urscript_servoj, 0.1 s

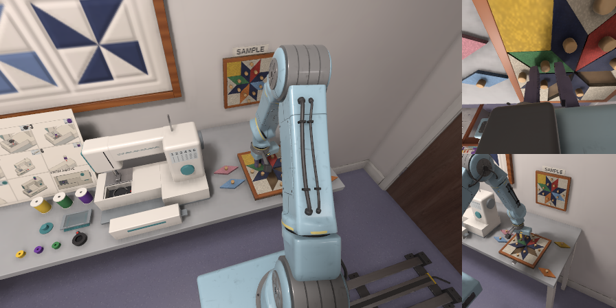R joints 13 43 2 113 -10 28 -25, 524 -89 40, 0 0 -100, 17 -99 0, 22. Torso joints 491. Camera 16 164 717, 65 -18 -74, -27 -96 0
servoj([0.2184, 0.7535, 0.0364, 1.9680, -0.1785, 0.4863, -0.4373])
rq_move(179)
set_torso([0.491])

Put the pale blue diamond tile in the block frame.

servoj([0.2048, 0.7166, 0.0369, 1.9811, -0.1816, 0.5145, -0.4343])
rq_move(161)
